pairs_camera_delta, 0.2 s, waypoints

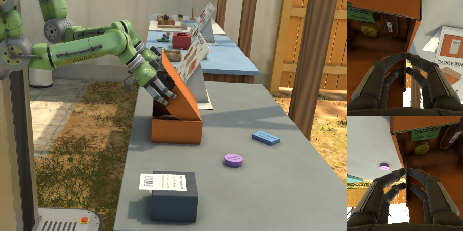R -14 -58 1331, 67 69 28, 5 -41 91, 0, tips 19 -5 147, 18 9 146, -18 9 146, -18 -5 146. L -23 -139 1542, 67 68 31, -13 -30 94, 0, tips 18 7 147, 18 -7 147, -18 -6 147, -18 7 146. Base. Camera 1384, 6 -93 -36

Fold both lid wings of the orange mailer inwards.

R: position x=-16 y=+25 z=+6 rotation rx=-2.1 ry=+1.4 rz=-12.8 thumb thumb_x=+0 thumb_y=+12 thumb_z=-6 index index_x=+0 index_y=-16 index_z=-8 middle middle_x=+0 middle_y=-16 middle_z=-8 ring ring_x=+0 ring_y=+15 ring_z=-7 | L: position x=-15 y=+23 z=+11 rotation rx=+3.1 ry=+7.5 rz=-10.3 thumb thumb_x=+0 thumb_y=-12 thumb_z=-6 index index_x=+0 index_y=+18 index_z=-9 middle middle_x=+0 middle_y=+16 middle_z=-8 ring ring_x=+0 ring_y=-15 ring_z=-8 | base forward=+0 left=+0 turn_left=+0.0
